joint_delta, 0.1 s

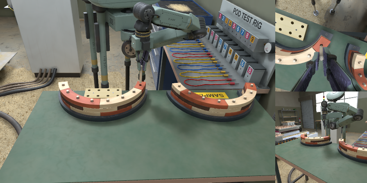R joints -56 108 50 130 49 106 97, 483 -75 172, 0 0 -100, 5 100 0, 9. Torso joints 587. Base. Camera 1244 -490 636, -72 38 -58, 44 90 4

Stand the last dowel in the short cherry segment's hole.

R499488515519515489496491 B500500500
